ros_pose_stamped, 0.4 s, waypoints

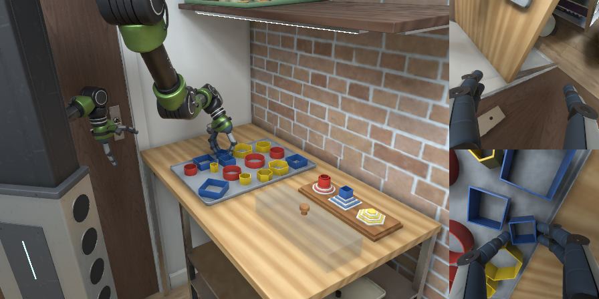R 604 -280 34, 0 0 -100, 36 93 0, 43, tips 0 -31 145, 12 29 147, -12 29 147. L 457 79 99, 53 -27 -80, -76 26 -60, 126, tips 0 75 145, 12 -74 147, -12 -74 147. Base. Camera -713 -603 682, 88 21 -43, 21 -98 -4
right_pose: {position: {x: 0.6044, y: -0.2800, z: 0.0342}, orientation: {x: -0.181, y: -0.983, z: 0.000, w: 0.001}}
right_gripper: {position: 0.0430}
right_thumb: {thumb_x: 0.0000, thumb_y: -0.0310, thumb_z: 0.1455}
right_index: {index_x: 0.0115, index_y: 0.0290, index_z: 0.1470}
right_middle: {middle_x: -0.0115, middle_y: 0.0293, middle_z: 0.1467}
left_pose: {position: {x: 0.4574, y: 0.0789, z: 0.0995}, orientation: {x: -0.539, y: 0.781, z: -0.278, w: 0.150}}
left_gripper: {position: 0.1261}
left_thumb: {thumb_x: 0.0000, thumb_y: 0.0752, thumb_z: 0.1454}
left_index: {index_x: 0.0115, index_y: -0.0741, index_z: 0.1465}
left_middle: {middle_x: -0.0115, middle_y: -0.0741, middle_z: 0.1465}
base: {forward: 0.0000, left: 0.0000, turn_left: 0.000}

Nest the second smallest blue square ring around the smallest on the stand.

right_pose: {position: {x: 0.6040, y: -0.2799, z: 0.0348}, orientation: {x: -0.181, y: -0.983, z: 0.000, w: 0.001}}
right_gripper: {position: 0.0223}
right_thumb: {thumb_x: 0.0000, thumb_y: -0.0268, thumb_z: 0.1447}
right_index: {index_x: 0.0115, index_y: 0.0234, index_z: 0.1471}
right_middle: {middle_x: -0.0115, middle_y: 0.0263, middle_z: 0.1467}
left_pose: {position: {x: 0.4573, y: 0.0790, z: 0.1002}, orientation: {x: -0.541, y: 0.780, z: -0.277, w: 0.151}}
base: {forward: -0.0001, left: -0.0003, turn_left: 0.000}
